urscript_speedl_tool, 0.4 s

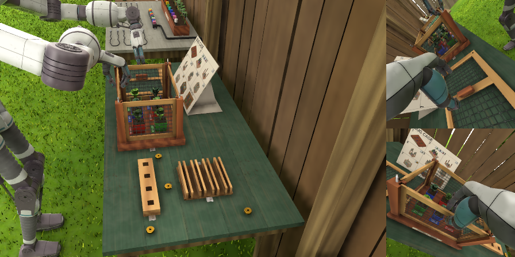R -312 706 1334, 7 100 1, 98 -7 20, 18, tips 21 39 153, 34 76 155, 9 77 155. L -281 804 1816, 16 99 3, -24 1 97, 92, tips 22 -3 153, 33 -114 155, 9 -118 154. Base. Camera 939, 2 58 82, 100 -3 0

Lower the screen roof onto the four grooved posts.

speedl(in_tool([0.000, 0.000, 0.000, 0.00, 0.00, 0.00]), a=5) # right
rq_move(217) # right
set_thumb([0.000, 0.000, 0.000]) # right
set_index([0.000, 0.000, 0.000]) # right
set_middle([0.000, 0.000, 0.000]) # right
speedl(in_tool([0.001, 0.002, 0.065, 0.01, -0.09, 0.07]), a=5) # left
rq_move(128) # left
set_thumb([0.001, -0.034, 0.000]) # left
set_index([-0.001, 0.035, 0.000]) # left
set_middle([0.000, 0.035, 0.000]) # left
set_base([0.000, 0.000, 0.000])
